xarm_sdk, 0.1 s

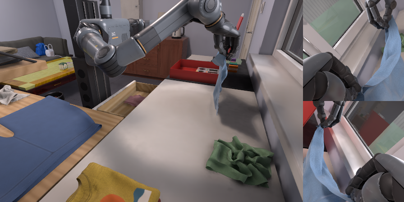R 693 -165 1051, 13 12 -98, 72 67 17, 0, tips 15 52 118, 24 52 123, 6 58 126, -13 50 121. L 692 65 1055, 12 -13 -98, -73 66 -17, 0, tips 16 -51 119, 24 -56 124, 6 -58 125, -13 -52 121. Base. Camera 670 -877 1199, -32 82 -47, 93 37 0
right.set_servo_cartesian([692.8, -164.7, 1051.2, 170.0, 0.1, 133.1])
right.set_gripper_position(0)
right.move_thumb(14.6, 51.9, 118.2)
right.move_index(24.0, 52.3, 123.3)
right.move_middle(5.6, 58.3, 125.8)
right.move_ring(-12.8, 49.8, 121.2)
left.set_servo_cartesian([691.9, 64.6, 1055.1, -170.0, -1.0, -132.3])
left.set_gripper_position(0)
left.move_thumb(15.9, -51.4, 118.8)
left.move_index(24.3, -55.7, 123.8)
left.move_middle(5.6, -58.1, 125.0)
left.move_ring(-13.0, -52.3, 121.2)
base.move(0.0, 0.0, 0.0)

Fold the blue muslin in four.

right.set_servo_cartesian([696.6, -167.5, 1048.9, 170.4, 0.3, 133.1])
right.move_thumb(20.9, 71.6, 106.8)
right.move_index(23.0, 35.7, 115.1)
right.move_middle(5.6, 44.2, 118.7)
right.move_ring(-12.9, 49.7, 121.2)
left.set_servo_cartesian([692.4, 66.6, 1052.9, -170.0, -1.0, -132.2])
left.move_thumb(21.0, -73.2, 105.8)
left.move_index(23.3, -37.8, 115.7)
left.move_middle(5.6, -46.6, 119.5)
left.move_ring(-13.2, -53.1, 121.2)
